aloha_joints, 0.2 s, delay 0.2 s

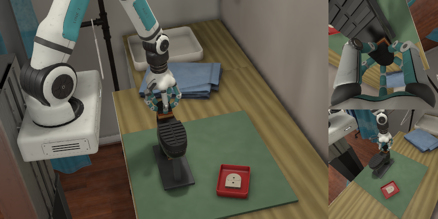R joints -44 32 125 0 23 -53, 355 289 1051, 0 0 -100, -13 99 0, 53, tips 0 -35 145, 29 -8 145, 21 27 145, -21 28 145, -29 -8 146. Torso joints 913. Base. Camera 347 -1036 1988, 1 81 -59, 99 -8 -9
[-0.772, 0.553, 2.190, 0.004, 0.397, -0.929, 0.34, 0.000, -0.035, 0.145, 0.029, -0.008, 0.145, 0.021, 0.027, 0.145, -0.021, 0.028, 0.145, -0.029, -0.008, 0.146, 0.913, 0.000, 0.000, 0.000]

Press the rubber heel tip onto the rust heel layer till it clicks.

[-0.768, 0.536, 2.198, 0.013, 0.406, -0.942, 0.24, 0.000, -0.009, 0.132, -0.005, 0.002, 0.123, -0.002, -0.004, 0.123, 0.001, -0.002, 0.124, 0.008, 0.003, 0.122, 0.913, 0.000, 0.000, 0.000]
